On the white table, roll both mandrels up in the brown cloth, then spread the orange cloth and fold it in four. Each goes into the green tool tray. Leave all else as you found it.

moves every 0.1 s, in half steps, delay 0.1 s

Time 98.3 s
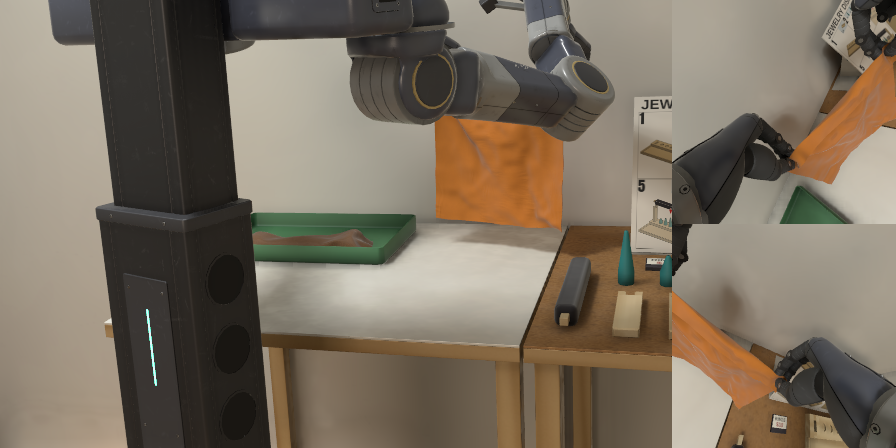C514 R595554674500600500553500585000t516543622i524555625m507555624r490543556l478542551e580544585 L550554710500600500419500441000t515464626i524452625m508451627r490457556l478458551e452513680

R469562460 L469562460e463512509
R462576450 L461574453
R460572449 L460570451
R460568449 L460570449
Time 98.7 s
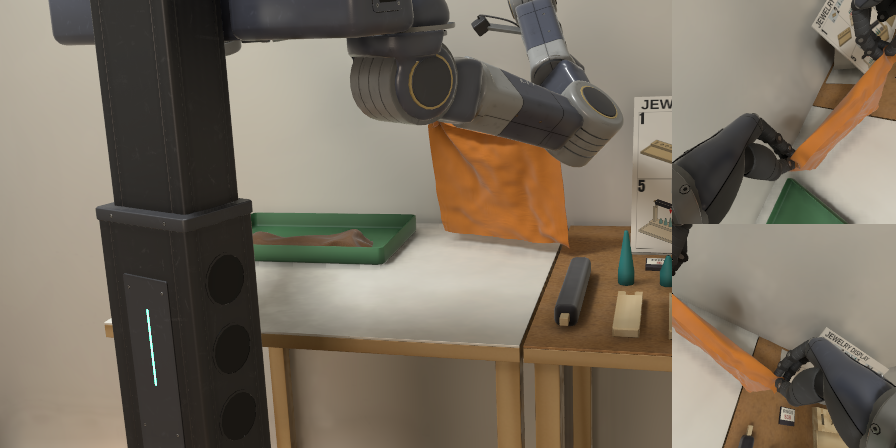C514 R589567667501600500553499585000t516543622i524555625m507555624r490543556l478542551e581558576 L544566702500600500419500441000t515464626i525452625m508451627r490457556l478458551e442517682

R458568449 L460568447e466522504
R458568447 L458566447e468518502
R458566445 L456564445e470522502
R456564445 L456566445e472526502
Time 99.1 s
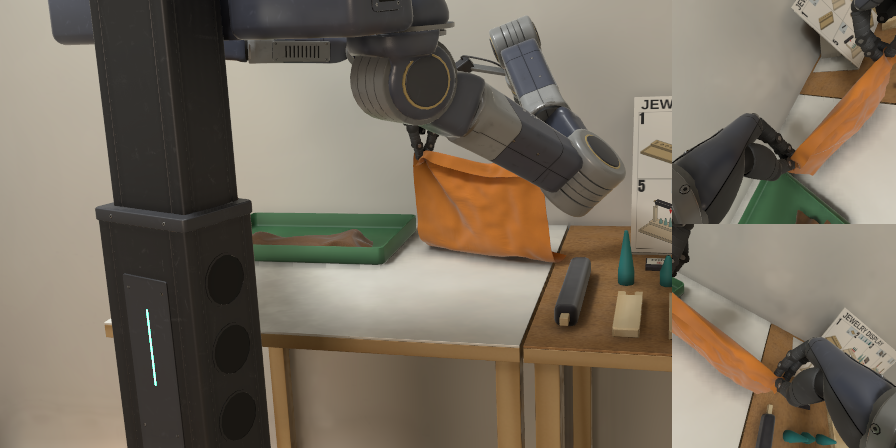C514 R580582655501600500553499585000t516543622i524555625m507555624r490543556l478542551e577572565 L535581691500600500419501441000t515464626i525452625m508451627r490457556l478458551e434521683

R456564445 L456564445e476526500
R456566445e470556446 L456566445
R456566443 L456564443
R456566441 L454566441
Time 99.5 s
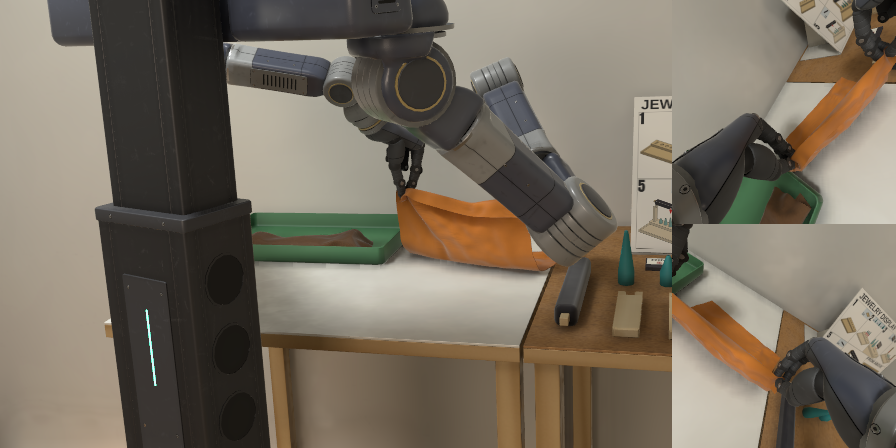C514 R570596644501600500553499585000t516543622i524555625m507555624r490543556l478542551e570585552 L526596680501600500419501441000t515464626i525452625m508451627r490457556l478458551e428528683

R452568439 L452568439
R452566439e427552433 L452566439
R454562441e419546433 L454562443
R460554447e416538440 L460552449
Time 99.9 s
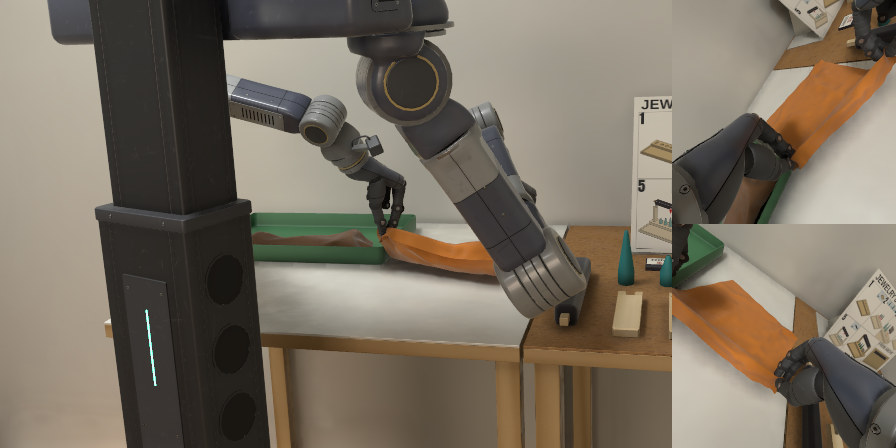C514 R559613629501600500553499585000t516543622i524555625m507555624r490543556l478542551e553597537 L514612665501600500419501441000t515464626i525452625m508451627r490457556l478458551e423541681

R465544454e424524447 L465544454
R469536460 L469538460
R473532464 L472532466
R476526468 L476526468e491520493
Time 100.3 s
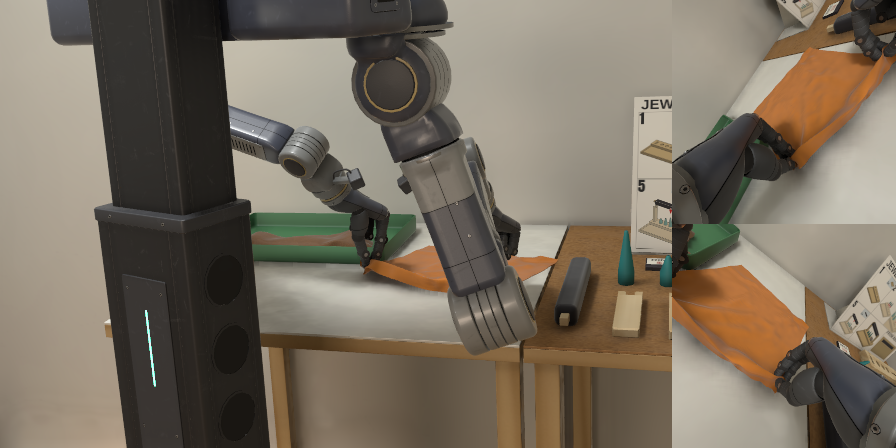C514 R552621621501600501553499585000t516543622i524555625m507555624r490543556l478542551e543599525 L507621657501600500419501441000t515464626i525452625m508451627r490457556l478458551e419549678

R480522471 L480520473e494514494
R487512481t500502499i499499499m499501499r500499502l500499501 L489510483t501486495i499501499m498502497r500501502l500501501
Rt499487502i500511501m500512501r500498506l501498505 L491506493t500504499i502486502m499486500r500504504l501502505
R496504496t499476502i500518501m500519501l501499506 L494506496t500516499i500475501m500475500r500502508
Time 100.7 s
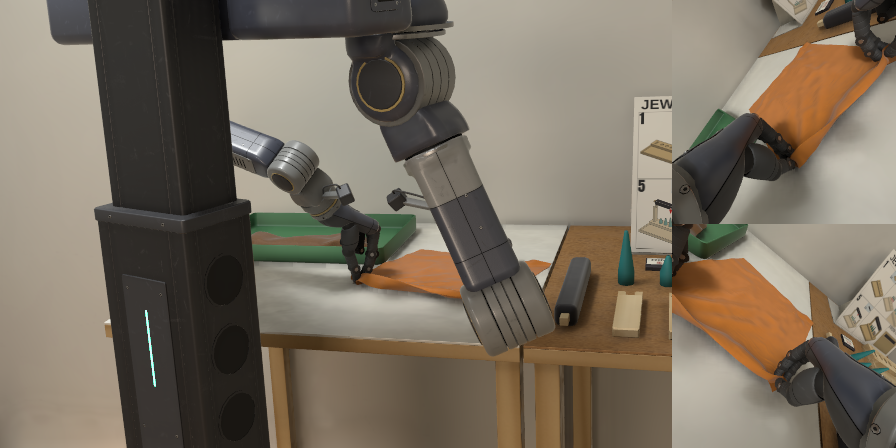C514 R549623617501600501553499585000t516543622i524556625m506556624r490542557l478541551e546596520 L505623653501600500419501441000t515464625i524452625m507450626r490458557l478459552e418551678

R498502496t499476502i500520501m500520502l501498507 L496504498t500520499i500477500m499480499r500501507l501501506
R498504494t500480501i500517500m500514501r500500502 L496504500t500519499i499474497m499482499r500500505
R498504494t500486500i500511499r500500502 L496504500t500508499i498480496m499492499l500501503
R498504494t500488500i500507499m500505500r500500502 L496502496t500505500i498486497m500497500r500500502
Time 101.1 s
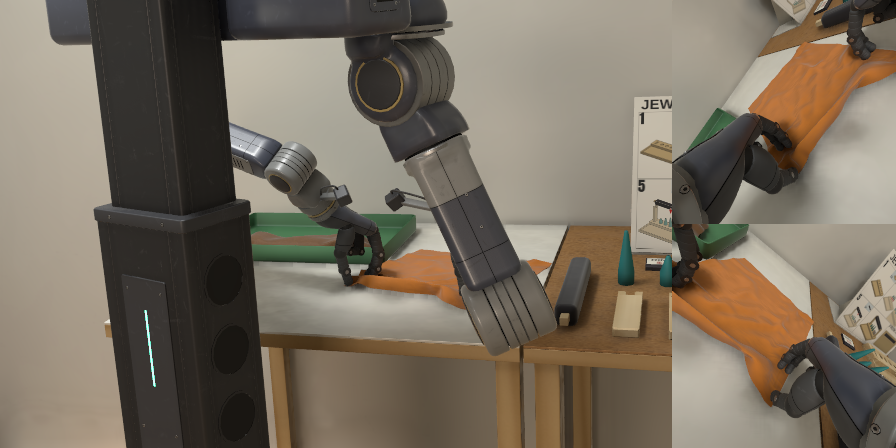C514 R549623617501600500553499585039t515522624i523577625m506574625r490540562l479539559e546596519 L504623653501600500419501441041t515481624i524426625m506425625r490460565l479461558e417551677

R498504494i501500500r500500502 L494502496i500498501r500500501l500500501
R497504492i500496501m500504501r500500502 L494502496t500498501i501500503m500499501
R495504492t501504500i500498500m500499500 L494502496t501491500i501505502m500502500r500500499l501500499
R496504494t501513499i499496500m500495500r500500499l500501498 L494502494t501485498i500507500m500505499r500500497l501500497
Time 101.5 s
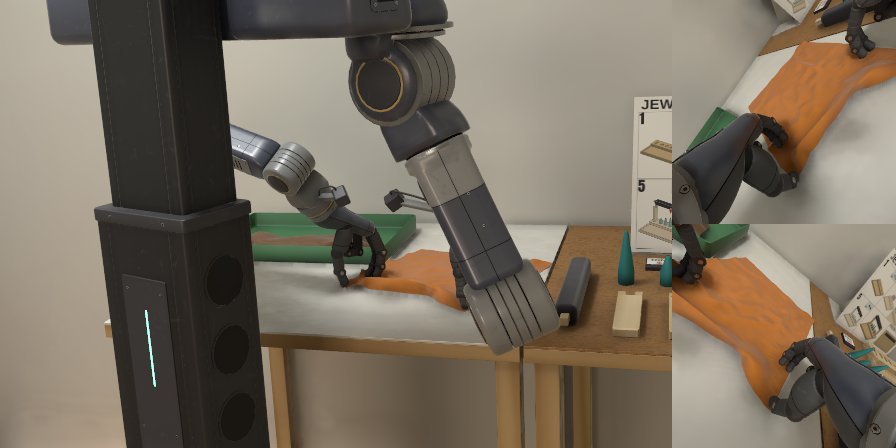C514 R548623615501600500553499585046t515516624i524578625m506576625r490540565l479539559e547595518 L503623652500600500419500441044t515480624i523419625m506424625r490460566l479461559e417551677

R496504494t502520497i499494499m500492498r500500497l501500497 Lt502482496i500509499m500507498
R497504492i499494500l501501497 L496502496t501488498m500506499r500500497l501500497
R497504492t501509499i500495500m500495500r500500497l501501497 L494500496t500497500i500504500m500503500r500500497l501500497
R497502492t500500501r500500497 L494500494t499503502i500501501
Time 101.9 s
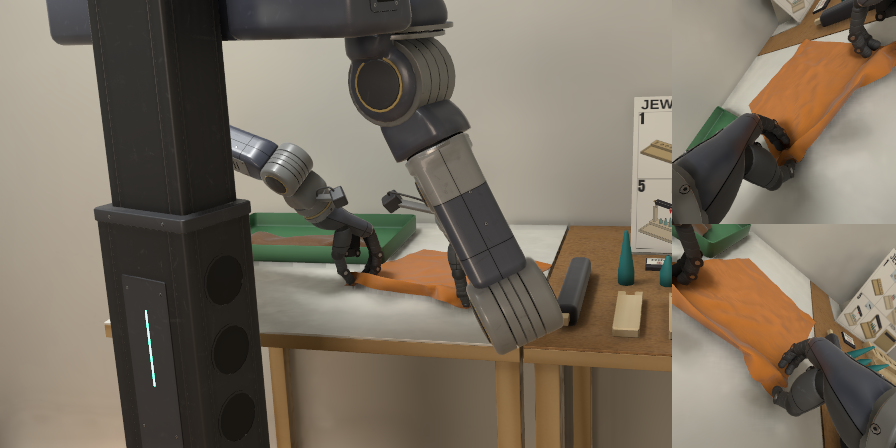C514 R547623615500600500553499585022t516534621i523573625m506569623r490540562l479540556e548594517 L502623651500600500419501441021t516464621i523427624m506431624r490460563l479461556e416552677

R497502492t499496502i501499500m500499501l500500498 L494500494i500501501m500500501r500500497l500500498
Ri500499500r500500497l500500498 Lt499504501r500499498l500499499
Rt499497501r500501498l500501498
Rt499497501m500500501r499501500l500501500 Lt500502501r500499501l500499501
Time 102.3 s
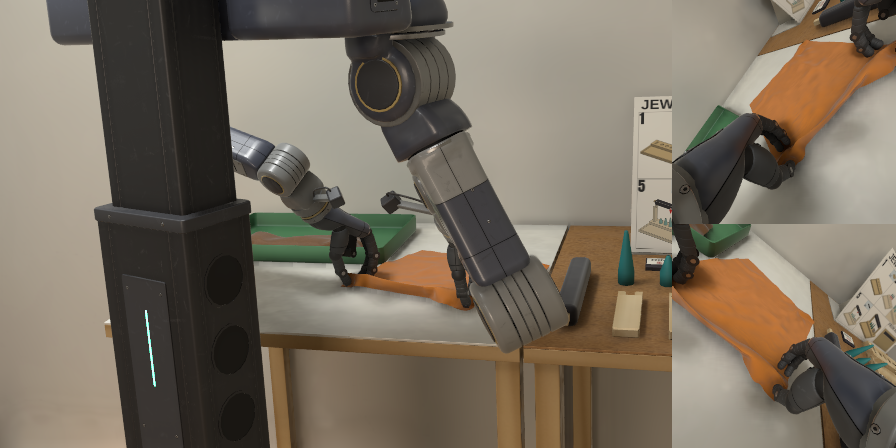C514 R547623614500600501553499585023t516532623i523572625m506568624r490541558l479541553e548594517 L501623651501600500419501441025t515469623i524427625m506431625r490460559l479460554e415552676

Rt499496501i500500501r499501502l500500502 Lt500502501r500499502l500500502
Rr500500503l500499503 Lr500500502l500500502
Rr500500503 Lr500500502l500501502
Rl501499502 Lr500500502l500500502
Rr500500502 Lt500502500
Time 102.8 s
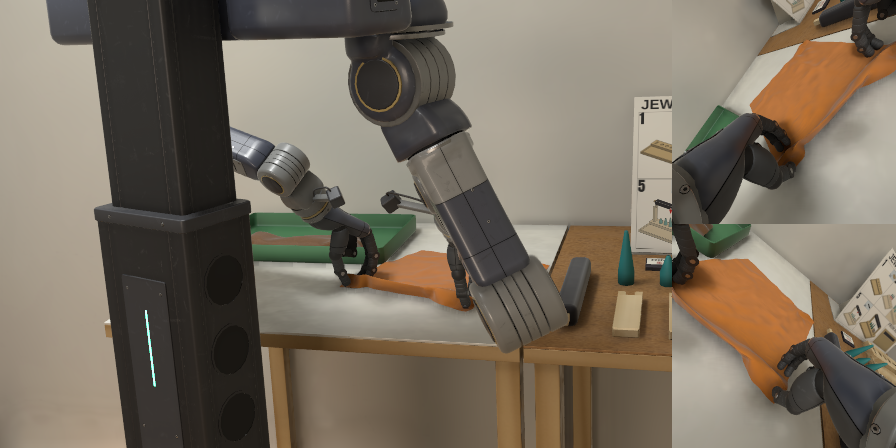C514 R547623614500600501553499585025t515529623i523572625m506567625r490541562l479540556e548594517 L501623651501600500419501441025t515469624i523428625m506431625r490459563l479460557e415552676

R500504496498498500500t500495501i501503500m500504501l500500501 L498502498500502500500t500506501i500498500m500497501r500500502l500500502
R498504494498496500500t500487501i501508500m500511501r500500502l500500502 L496502498500504500500t500514501i500492500m500490501
R498504494500494500500t500482501i500512500m500516501r500500502 L496502498500506500500t500520501i500489500m500486500r500500502
R500504494500494502500t500482500i500511500m500515500r500500502l500500502 L496502498500506502500t500519500i500491500m500487500l500500501
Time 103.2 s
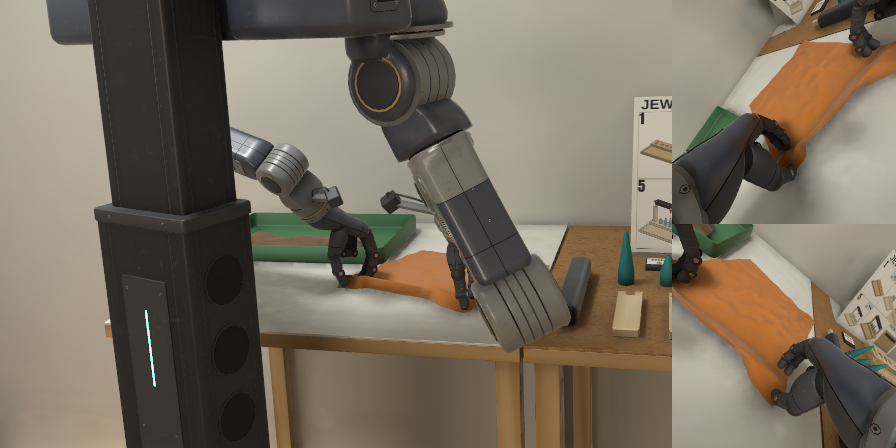C514 R547623613501600501550499587045t515519624i524581626m506577625r490541565l479539558e550593516 L501623650501600500418501443047t515482624i523419625m506420625r490459565l478461558e414551676

R499504492498494502500t500485500i500506500m500512500 L494504498500506502500t500516500i500495500m500492500r500501501
R499504492498494500500t500486500m500510500r500499501 L494504496500506500500t500512499m500497500
R499504492500492500500t500489500m500508500 L494502496500506500500t500506500m500497500
R499504492500492500500t500499500 L494502498500506500500t500499500
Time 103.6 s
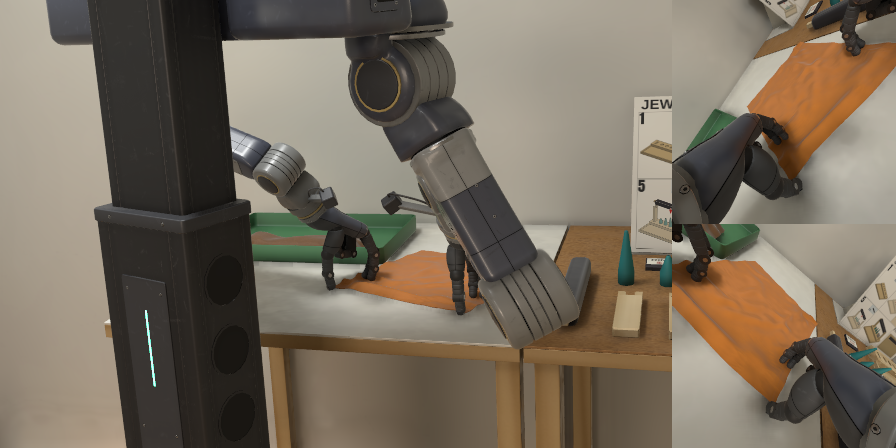C514 R546623612500600501546499589068t515504624i524585625m506587624r490540566l478540559e552591513 L500623650500600500415501447065t515495624i523415625m506415625r490460566l478461559e413549677

R499504492498492500500t500504500i500499500 L494502498500508500500t500496500
R499504492498492500500i500498500 L494502498500508502500t500496500m500500501
R499504492498492500500m500500501 L494502498498508502500
R499504492498492500500t500502500i500497500m500498501 L494502498498508500500
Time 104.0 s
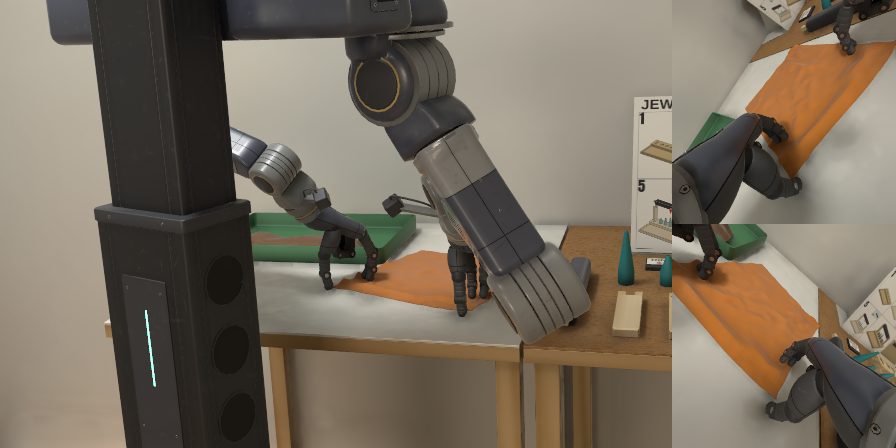C514 R546623610500600501540499591064t515508624i524585625m506590625r490540566l478540559e554589511 L499623650501600500412501452062t515491624i523415625m506414625r490460566l478460559e412547677

R500504494m501497501 L494502498
Rm500496501e496502498 L496502498m500502500
Rm500495501 L498502498500500502500
Ri500501500 Lm500503500
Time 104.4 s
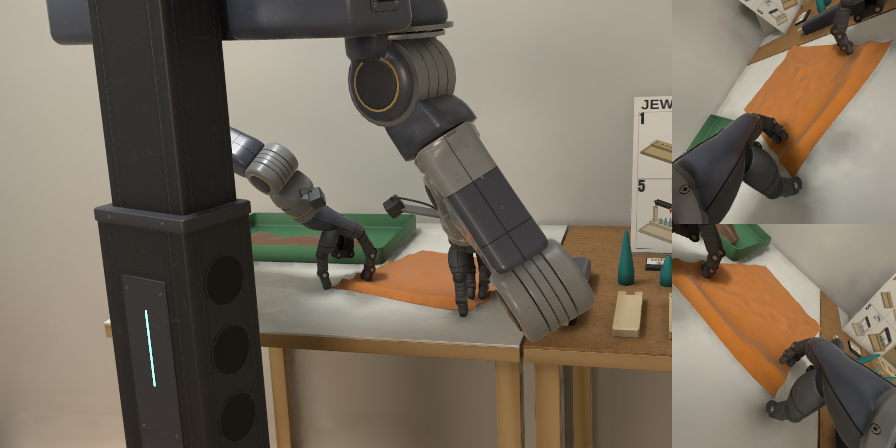C514 R546623610501600501539499592061t515509624i524583625m506587625r490540566l478540559e554588510 L498623650501600500412501453061t515491624i523416625m506414625r490460566l478460559e411546676

Ri500501500m500495501
hold
Lm500502501
hold
R500496498 L500492500
